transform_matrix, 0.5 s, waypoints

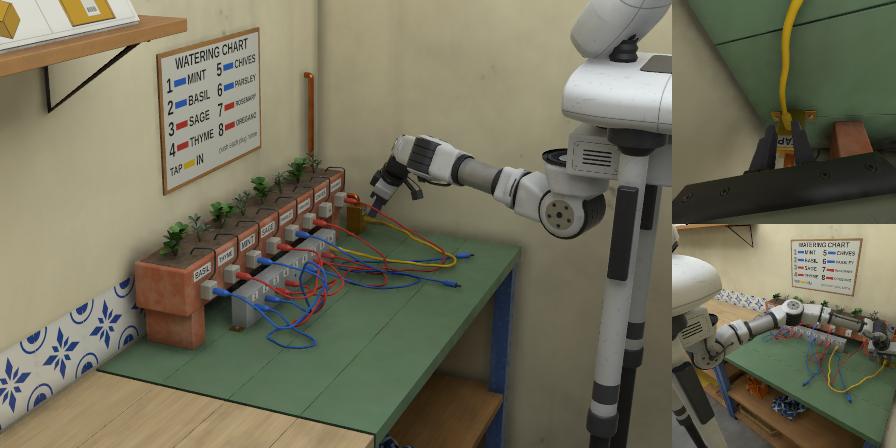R 855 -477 70, 47 -22 -86, 1 97 -25, 21. Base. Camera -127 1947 928, 39 -86 -33, -91 -41 1
matrix: -0.885 0.010 0.465 0.855 -0.106 0.969 -0.222 -0.477 -0.453 -0.246 -0.857 0.070; gripper: 0.021
base: 0.000 0.000 0.000

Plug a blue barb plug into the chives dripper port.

matrix: -0.753 0.618 0.225 0.770 0.511 0.766 -0.392 -0.456 -0.414 -0.180 -0.892 0.107
